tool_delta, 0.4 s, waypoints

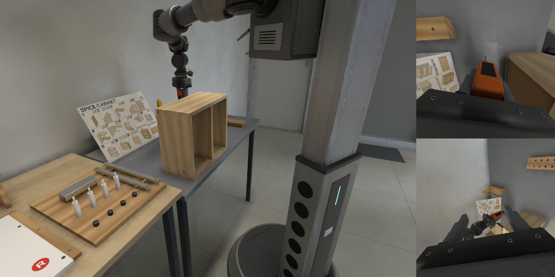R 200 32 1372, -79 58 21, 56 82 -15, 80. L -147 296 1206, 0 100 0, 71 0 -71, 42. Base. Camera 1279, -1 40 91, 100 3 0

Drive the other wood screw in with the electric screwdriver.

R499500499500500500500 L635522426501500518490 B500500500
